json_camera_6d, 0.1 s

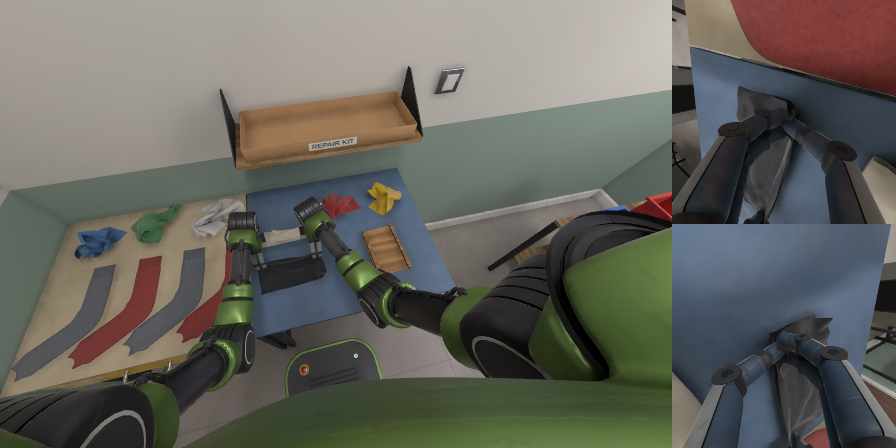R -73 117 933, 10 85 51, 16 49 -85, 0, tips 0 -7 145, 12 2 146, -12 4 147. L -279 157 907, 10 85 51, -31 -46 83, 0, tips 0 8 145, 12 -5 147, -12 -4 147. Base. Camera 1669, 0 -52 -85
{"right": {"position": [-0.073, 0.117, 0.933], "rotation": [0.981, -0.173, 0.089, 0.165, 0.494, -0.854], "gripper": 0.000, "thumb": [0.000, -0.007, 0.145], "index": [0.012, 0.002, 0.146], "middle": [-0.012, 0.004, 0.147]}, "left": {"position": [-0.279, 0.157, 0.907], "rotation": [-0.944, 0.244, -0.221, -0.314, -0.461, 0.830], "gripper": 0.000, "thumb": [0.000, 0.008, 0.145], "index": [0.012, -0.005, 0.147], "middle": [-0.012, -0.004, 0.147]}, "base": [0.000, 0.000, 0.000]}

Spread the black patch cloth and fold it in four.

{"right": {"position": [-0.074, 0.115, 0.944], "rotation": [0.981, -0.175, 0.087, 0.160, 0.463, -0.872], "gripper": 0.000, "thumb": [0.000, 0.020, 0.128], "index": [0.012, -0.018, 0.134], "middle": [-0.012, -0.018, 0.134]}, "left": {"position": [-0.280, 0.155, 0.918], "rotation": [-0.945, 0.240, -0.224, -0.311, -0.434, 0.845], "gripper": 0.000, "thumb": [0.000, -0.020, 0.128], "index": [0.012, 0.019, 0.134], "middle": [-0.012, 0.019, 0.134]}, "base": [0.000, 0.000, 0.000]}
